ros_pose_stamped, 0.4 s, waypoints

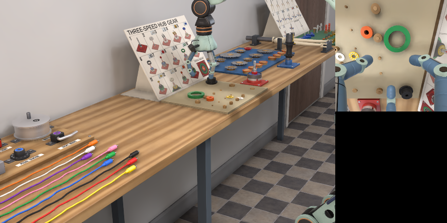R 523 179 94, 0 -1 -100, 94 -35 0, 74, tips 0 -45 147, 39 22 147, -39 22 146. Base. Camera -612 1503 551, 67 -66 -33, -71 -70 -4
pose: {position: {x: 0.5235, y: 0.1785, z: 0.0939}, orientation: {x: 0.822, y: 0.570, z: -0.002, w: 0.004}}
gripper: {position: 0.0735}
thumb: {thumb_x: 0.0000, thumb_y: -0.0448, thumb_z: 0.1466}
index: {index_x: 0.0388, index_y: 0.0223, index_z: 0.1466}
middle: {middle_x: -0.0387, middle_y: 0.0224, middle_z: 0.1464}
base: {forward: 0.0000, left: 0.0000, turn_left: 0.000}

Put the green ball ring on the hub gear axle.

pose: {position: {x: 0.5319, y: 0.2251, z: 0.0666}, orientation: {x: 0.832, y: 0.555, z: 0.002, w: 0.000}}
gripper: {position: 0.0733}
thumb: {thumb_x: 0.0000, thumb_y: -0.0447, thumb_z: 0.1460}
index: {index_x: 0.0391, index_y: 0.0224, index_z: 0.1466}
middle: {middle_x: -0.0383, middle_y: 0.0222, middle_z: 0.1463}
